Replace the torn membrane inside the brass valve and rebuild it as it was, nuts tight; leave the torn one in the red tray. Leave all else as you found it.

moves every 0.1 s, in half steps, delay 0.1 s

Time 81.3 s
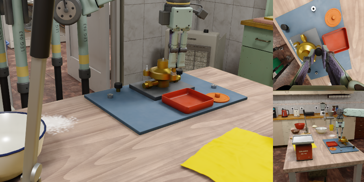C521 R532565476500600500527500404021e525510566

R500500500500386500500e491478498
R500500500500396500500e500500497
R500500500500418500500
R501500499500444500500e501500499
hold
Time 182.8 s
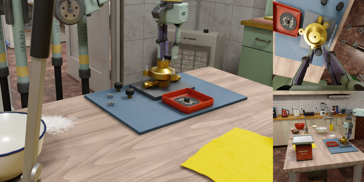C521 R530566497500600500415500552028e522511587

R500500500500402500500e501502499
R500498500500430500485e506514500
R500500500500484500500
R500500500500538500500
R500500500500580500500
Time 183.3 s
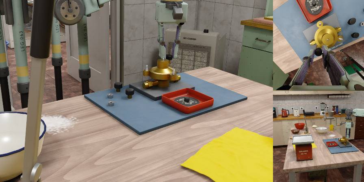C521 R530565497500600500401500487022e522513587

R500500500500604500500
R500500500500616500500
R500500500500616500500e510528495
R499500501500616500500e501504499
R500500500500618500500
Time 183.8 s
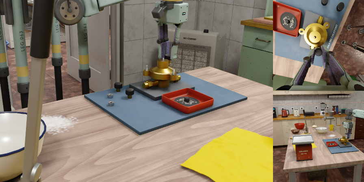C521 R530566497500600500426500568021e525520586

R500500500500616500500e499496501
R500500500500618500500e499494501
R500500500500616500500
R500500500500618500500e500500500
R500500500500616500500e499498501
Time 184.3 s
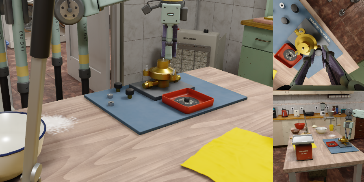C521 R529566497500600500522500598021e525521585

R500500500500614500500
R500500500500598500500
R500500500500574500500
R500500500500540500500
hold
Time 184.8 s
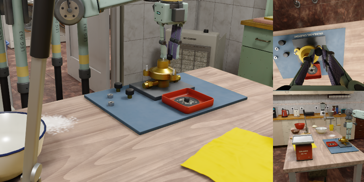C521 R529566497500600500590500544021e526524585

hold
hold
R500500500500478500510
R500500500500452500507
R500500500500424500500
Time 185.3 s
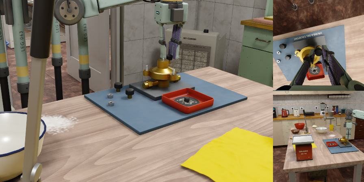C521 R529566497500600500590500543022e526524585

R500500500500406500500
R501500501500396500500e488462508
R500500500500394500500
R500498500500392500500
R500500500499396499500
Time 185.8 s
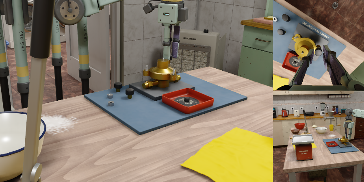C521 R530566497500600500531500595028e524516586

R500500500500414500500
R500500500499438501485
R500500500500488500500
R500500500500536500500
R499500501500578500500
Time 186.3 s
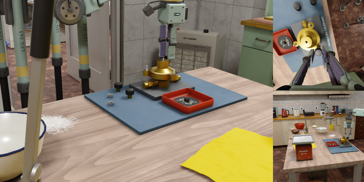C521 R530566497500600500471500596022e522511587

R500500500500598500500
R500500500500592500500
R500500500500570500500
R499500501500542500500
R499500501500520500500
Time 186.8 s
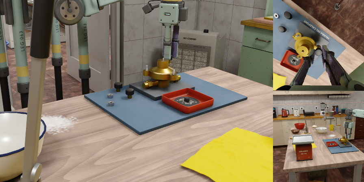C521 R530566497500600500538500593021e524518586

hold
hold
R500500500500528500500
R500500500500556500500
R500500500500586500500
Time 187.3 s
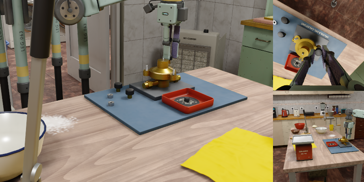C521 R530566497500600500550500587021e525519586

R500500500500604500500e507522495
R500500500500596500500
R500500500500578500500
R500502500500546500500
hold
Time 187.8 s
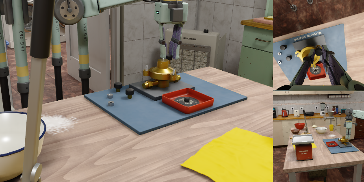C521 R530565497500600500593500536021e526525585

hold
hold
R500502500500502500510
R500502500500502500506
hold
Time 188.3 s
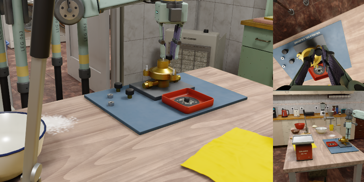C521 R529565497500600500597500523022e526525585

hold
R500494500
R500486500
R500478500
R500472500
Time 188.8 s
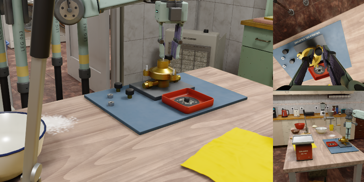C521 R529564497500600500597500522027e526525585

R496474496500494500500
R485478489500484500500
R469486478500474500500
R450490466500466500500
R435498455500460500500
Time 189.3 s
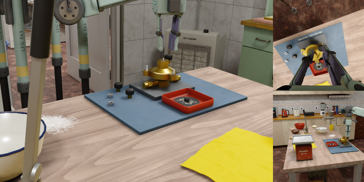C521 R527559495500600500595500532027e526521582

R427504450500458500500
R422510446500458500500
R424518447500460500500
R425526446499460501500
R425534446499460501500
